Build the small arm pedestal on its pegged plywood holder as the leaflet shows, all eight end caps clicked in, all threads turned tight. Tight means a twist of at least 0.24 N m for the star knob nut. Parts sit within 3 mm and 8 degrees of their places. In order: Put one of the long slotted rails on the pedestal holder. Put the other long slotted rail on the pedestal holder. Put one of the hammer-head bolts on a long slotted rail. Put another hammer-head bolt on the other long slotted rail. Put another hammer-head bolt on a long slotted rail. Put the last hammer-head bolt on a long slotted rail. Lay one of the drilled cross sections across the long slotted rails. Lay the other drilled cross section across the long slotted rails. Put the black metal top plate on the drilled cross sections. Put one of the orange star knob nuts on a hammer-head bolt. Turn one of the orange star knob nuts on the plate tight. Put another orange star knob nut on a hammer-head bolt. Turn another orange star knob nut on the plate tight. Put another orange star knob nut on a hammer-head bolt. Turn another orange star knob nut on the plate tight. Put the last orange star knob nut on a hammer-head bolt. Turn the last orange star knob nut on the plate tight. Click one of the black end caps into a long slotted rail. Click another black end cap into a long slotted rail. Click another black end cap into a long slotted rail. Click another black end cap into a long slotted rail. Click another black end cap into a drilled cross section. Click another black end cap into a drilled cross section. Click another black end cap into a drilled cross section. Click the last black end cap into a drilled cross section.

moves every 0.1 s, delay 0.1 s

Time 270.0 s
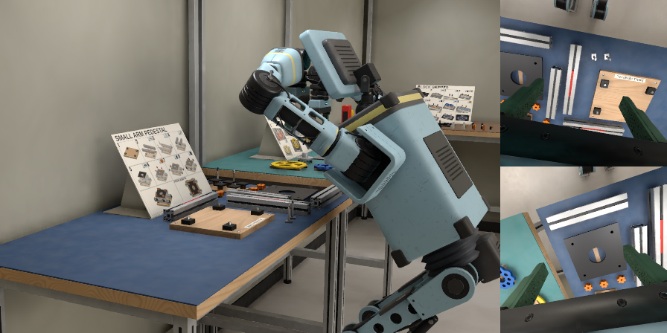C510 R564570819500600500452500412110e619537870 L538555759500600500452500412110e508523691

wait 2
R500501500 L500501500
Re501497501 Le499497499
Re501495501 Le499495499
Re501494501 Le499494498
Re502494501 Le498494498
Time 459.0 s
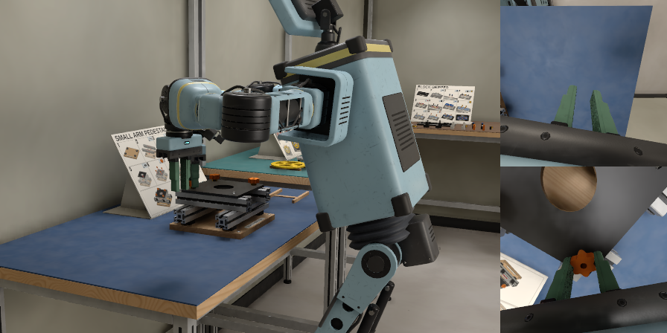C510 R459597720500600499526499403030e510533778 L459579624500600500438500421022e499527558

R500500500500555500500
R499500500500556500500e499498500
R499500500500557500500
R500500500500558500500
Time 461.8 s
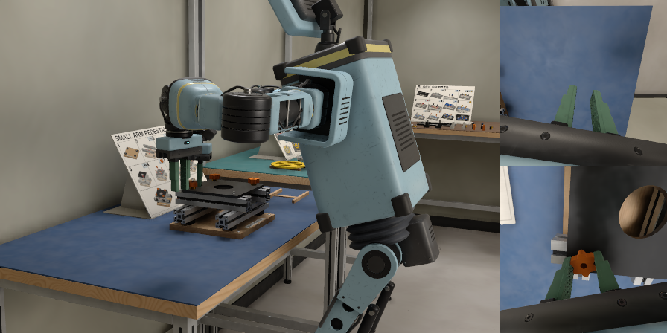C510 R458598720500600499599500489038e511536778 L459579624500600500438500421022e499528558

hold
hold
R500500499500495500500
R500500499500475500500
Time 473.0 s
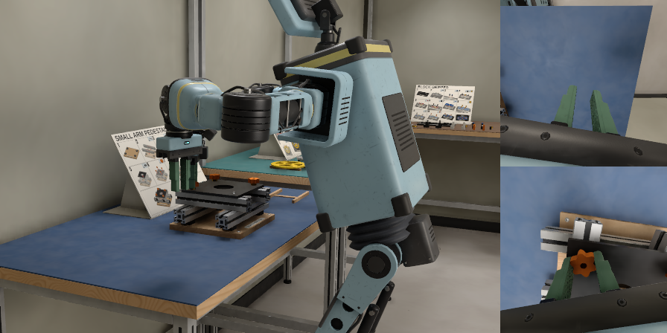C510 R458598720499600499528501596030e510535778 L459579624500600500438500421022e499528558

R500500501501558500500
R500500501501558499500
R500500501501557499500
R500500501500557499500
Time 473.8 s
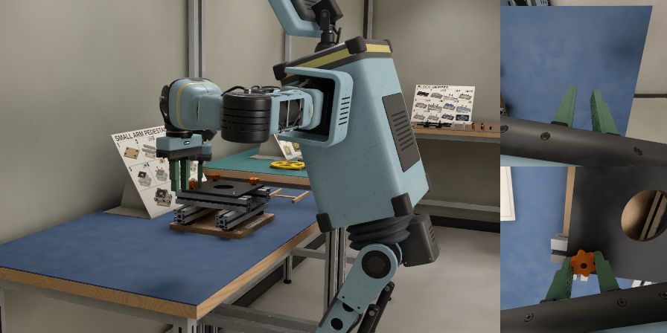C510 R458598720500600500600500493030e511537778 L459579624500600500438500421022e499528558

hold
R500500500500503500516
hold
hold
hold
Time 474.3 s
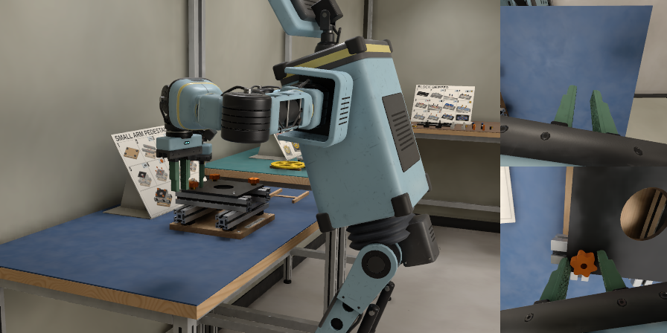C510 R458598720500600500600500491046e511537778 L459579624500600500438500421022e499528558

R500494500
R500485500
R501478506500496500500
R503475517500489499500
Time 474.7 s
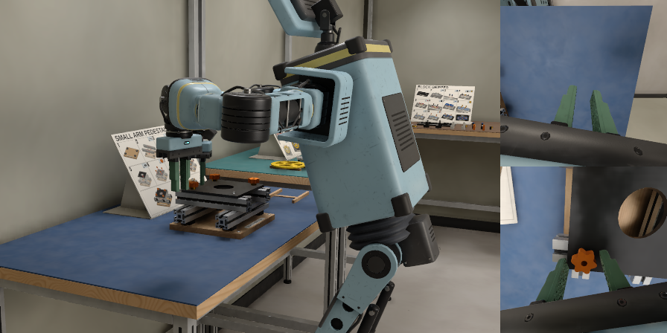C510 R459594721500600500600500491046e511534779 L459579624500600500438500421022e499528558

R505478532500482499500
R508486549500478500500
R509494559500478500500
R510501561500480500500
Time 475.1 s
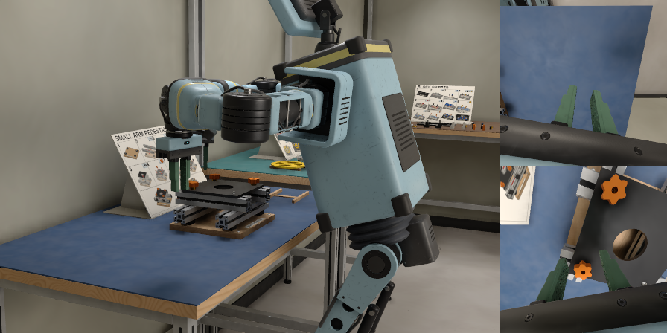C510 R462586741500600500597500523046e518530794 L459579624500600500438500421022e499528558

R509507559500483499500
R509511559500484499500
R509514560500485500500e529502530
R509517559500486500500
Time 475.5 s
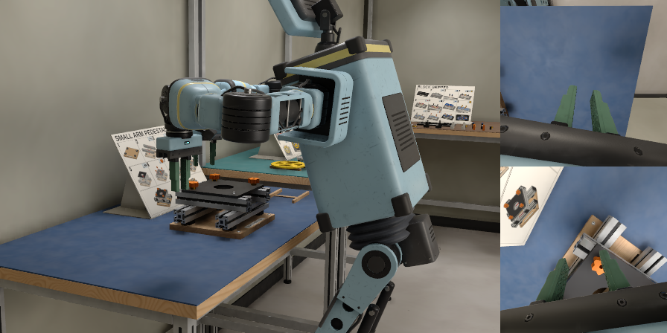C510 R466590768500600500589500547046e531531809 L459579624500600500438500421022e499528558

R509518558500486500500
R509521558500486500500
R509522557501486500500
R509524556501486500500
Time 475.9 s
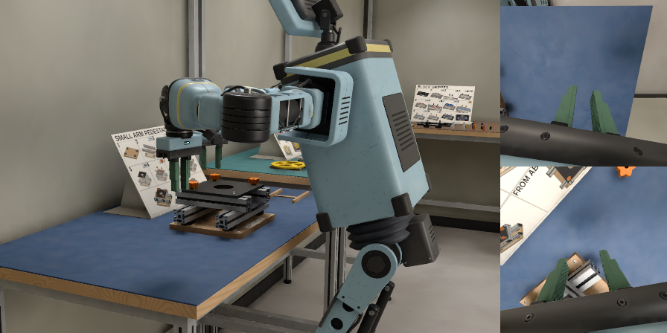C510 R470599793500600500577500564046e543535817 L459579624500600500438500421022e499527558

R508526555500487500500
R508528554500487500500
R508527549500488500500
R506524539500492501500
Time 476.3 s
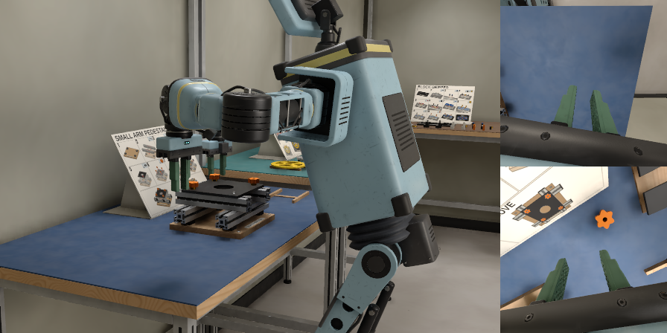C510 R473610814500600500564500577046e549540821 L459579624500600500438500421022e499527558

R503517526501496501500
R501507511501498500500
hold
hold
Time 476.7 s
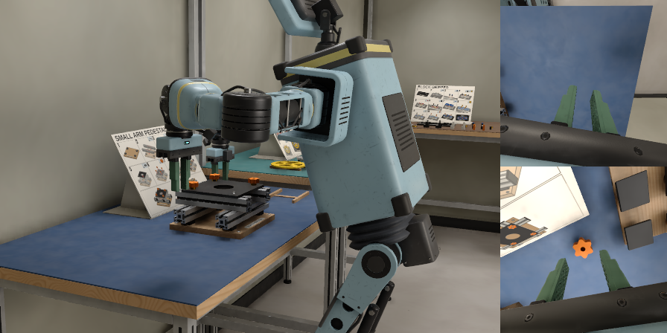C510 R474616824500600500559500580046e549542820 L459578624500600500438500421022e499527558

hold
R499513500
R498526500
R499530500
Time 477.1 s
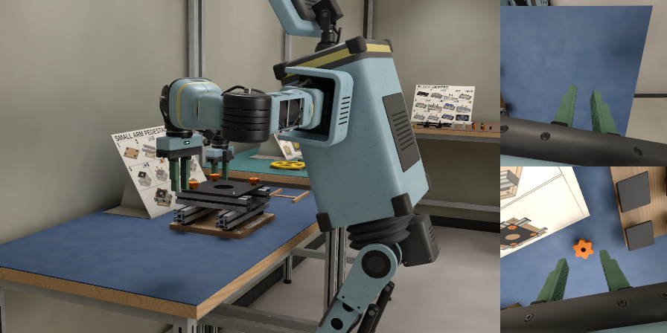C510 R474620823500600500559500580046e548545819 L459578624500600500438500421022e499527558

R499525501
R500515500
hold
R500500500
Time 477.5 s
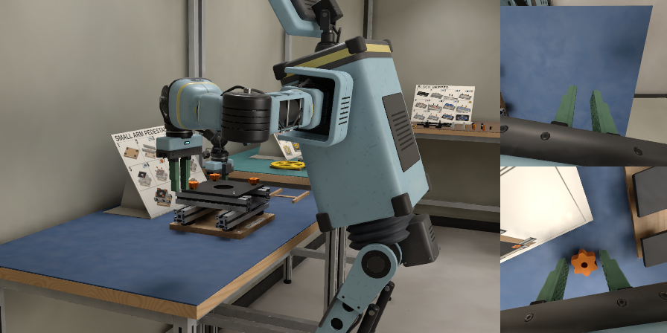C510 R474628823500600500559500580046e547548817 L459579624500600500438500421022e499527558

R500500500500500500460
R500500500500500500460
R499500500500500500460
R500500500500500500470
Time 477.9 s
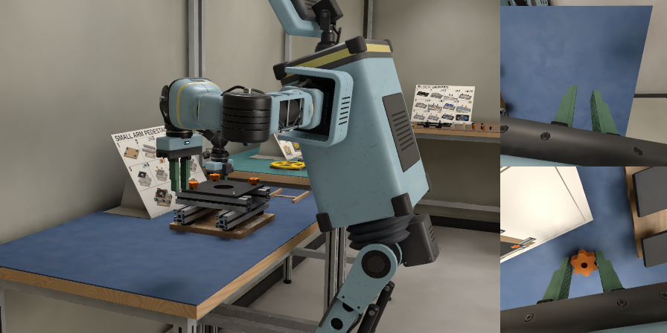C510 R474628823500600500559500580030e547548817 L459579624500600500438500421022e499527558

R500500500
hold
hold
R500490500
R500480499500499500500e503487506
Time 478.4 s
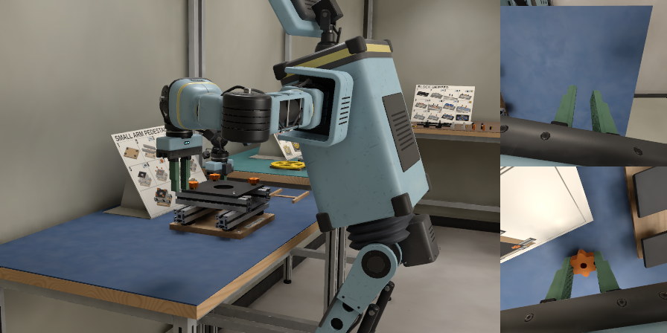C510 R474628823500600500559500580030e547547818 L459579624500600500438500421022e499527558

R500473498500492500500e505483507
R501471494500482500500
R501470490499470500500
R503473485499461499500
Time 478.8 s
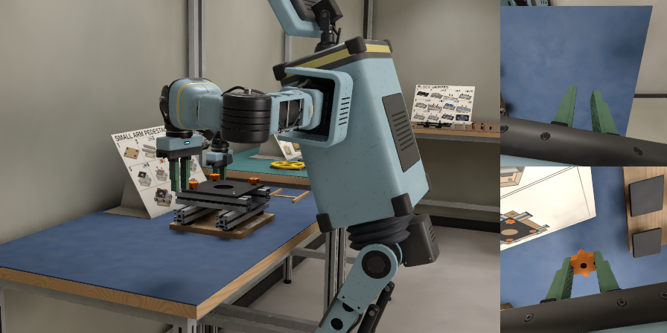C510 R474616822499600501542500591030e549540821 L459578624500600500438500421022e499528558

R503476480500456500500
R503478477500453500500
R503479473500451499500
R503480469500451499500
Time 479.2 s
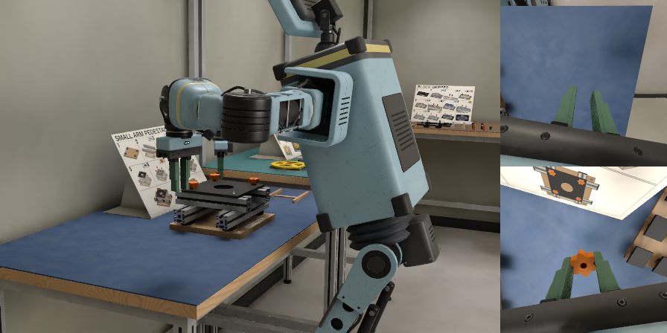C510 R475605813499600500475500597030e551536822 L459579624500600500438500421022e499528558

R504482465500451500500e498488500
R505482462499451500500
R505483459499451499500
R505484456500452499500
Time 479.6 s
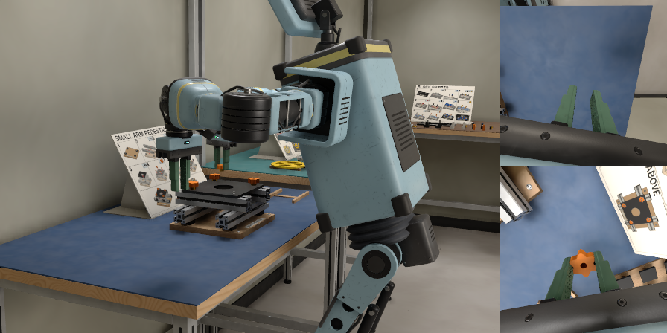C510 R477596794499600500411500546030e549532822 L459579624500600500438500421022e499528558

R505484454500451499500
R506486452500451499500
R506488450500452500500e482492489
R506488449499452500500e480491487
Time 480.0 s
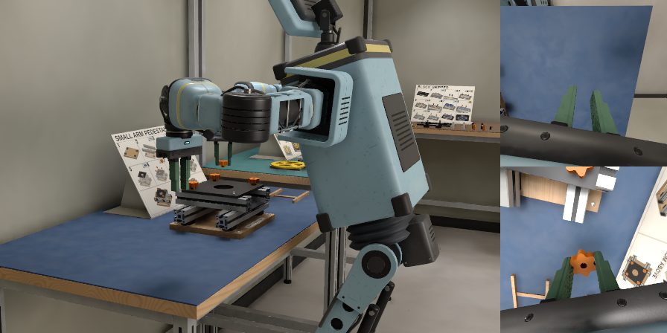C510 R480590776500600500402500482030e543529818 L459579624500600500438500421022e499528558

R507489448499451499500
R507491447500451499500
R506492447500452500500
R506493447500452500500
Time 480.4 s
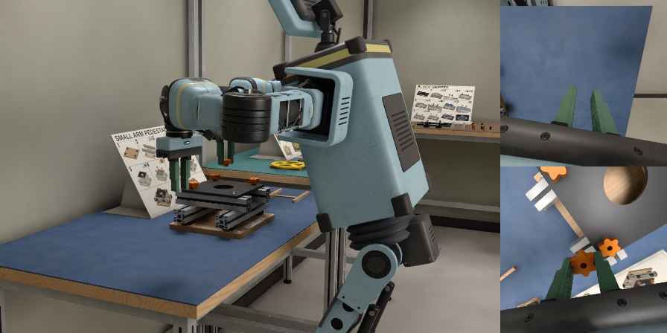C510 R483586753500600500441500420030e532527810 L459579624500600500438500421022e499528558

R506495448500452499500
R506498449500452499500e474497469
R506501451500452499500e476498469
R506502453500453500500e477500467
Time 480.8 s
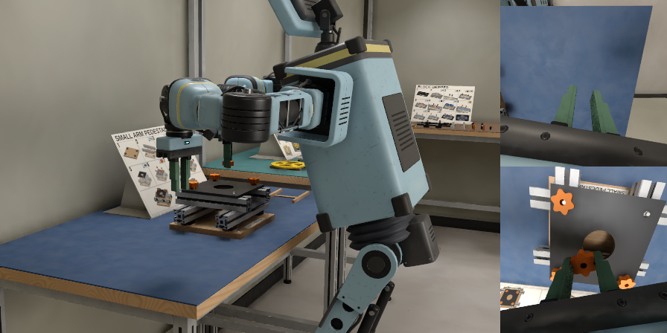C510 R486584727500600500520500402030e520526796 L458578624500600500438500421022e499527558

R506507453499454500500e479504466
R505509454499458500500
R505513460500468499500
R503514469500480500500
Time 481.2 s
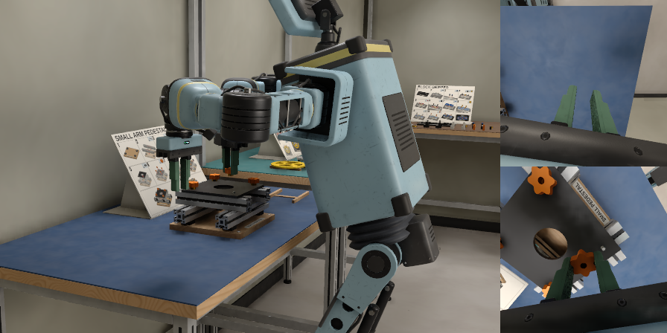C510 R488587709501600500569500428030e511528781 L459578624500600500438500421022e499527558

R502509483500490500500
R501503495
hold
hold
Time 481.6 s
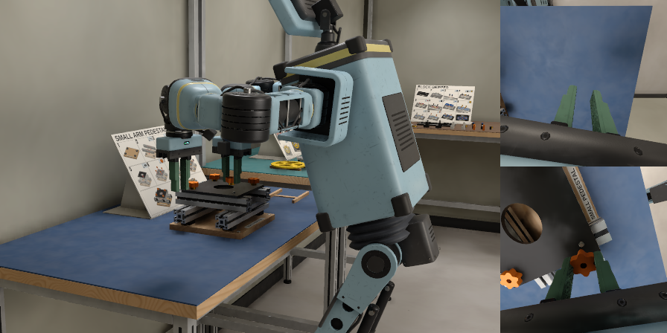C510 R489590703501600500579500438030e510529777 L459579624500600500438500421022e499527558

R503508505499501501500
R506515509498502501500
R505513507
R502508502
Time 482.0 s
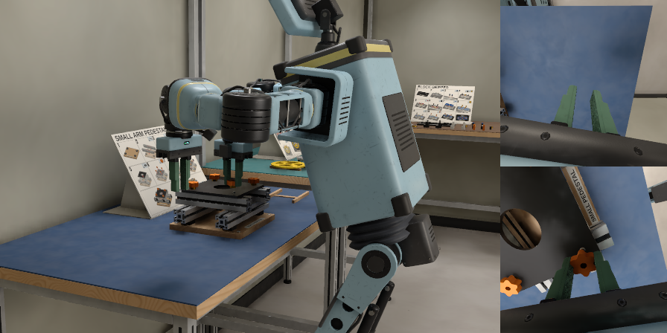C510 R490594705500600498577499437030e511532780 L459579624500600500438500421022e499527558

R499506500
R499505500500504500500
R500503500500524500500
R500502500500546500500
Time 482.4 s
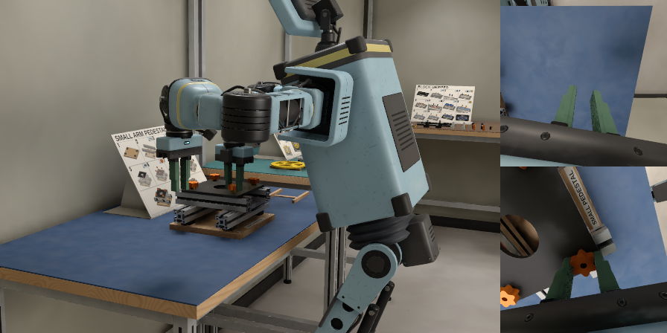C510 R490597705500600498573499431030e511533780 L459578624500600500438500421022e499527558

R500502500500556500500
R500502500500558500500
R500502500500557500500
R500502501500557501500
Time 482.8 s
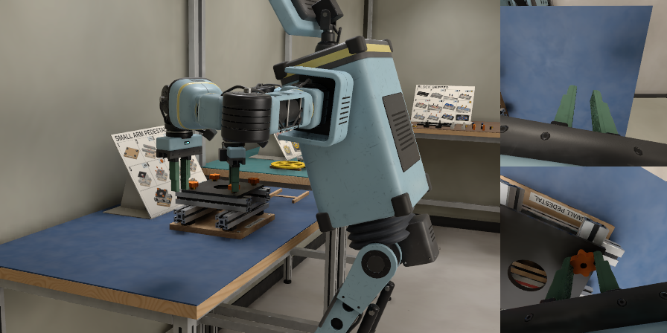C510 R490597705500600499499499400030e512536780 L459579624500600500438500421022e499527558

R500502501500558501500
R500502501500558500500
R500502501500558500500
R500502501501558501500
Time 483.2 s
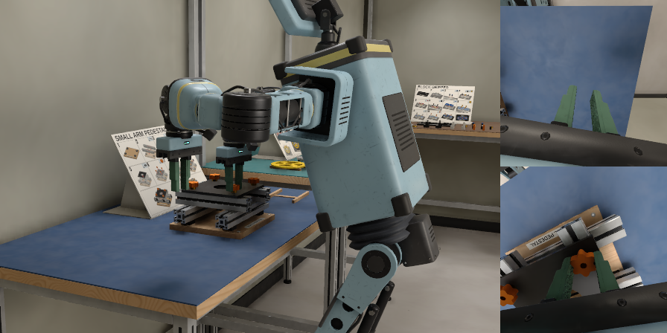C510 R490597705500600499423499437030e512539780 L459579624500600500438500421022e499527558

R500502500501558501500
R500502501500558500500
R500502501500558500500
R500502501501558500500
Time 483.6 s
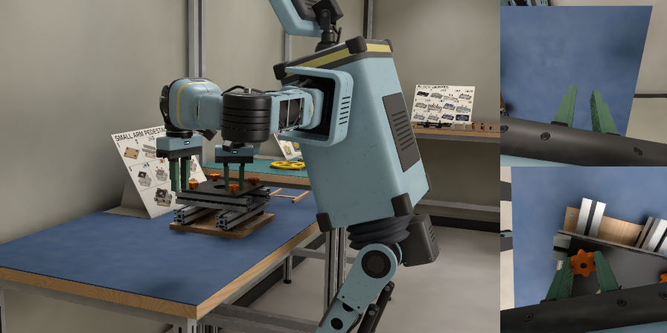C510 R490597705500600499402501519030e513542780 L459579624500600500438500421022e499527558

R500502501501558500500
R500502501501558500500
R500502501501557500500
R500502501501558500500
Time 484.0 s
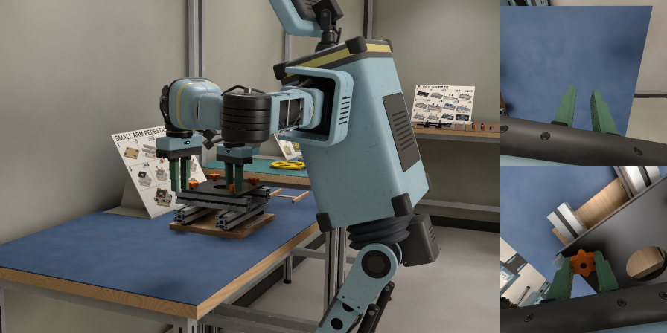C510 R490597705501600499451501587030e513546780 L459579624500600500438500421022e499527558

R500502501501559500500
R500502501501558500500
R500501501501558500500
R500501501500558500500
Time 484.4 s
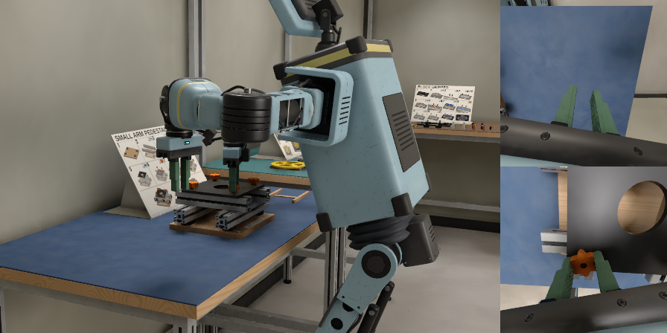C510 R490597705500600499536501593030e514551779 L459579624500600500438500421022e499527558

R500502501501558500500
R500501501501554500500
R500499501501534500500e500502499
R500496501500513500500
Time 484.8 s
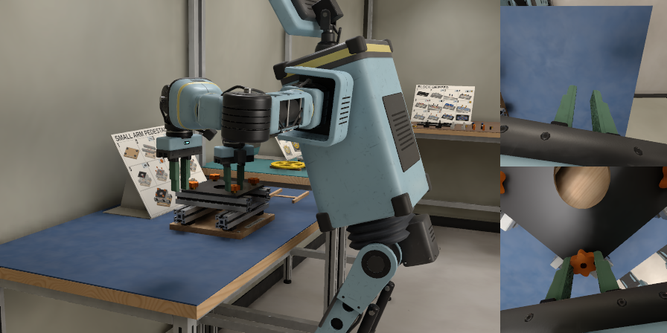C510 R490597705500600499593500537030e515555778 L459579624500600500438500421022e499527558

Re498493502
hold
hold
R500498500
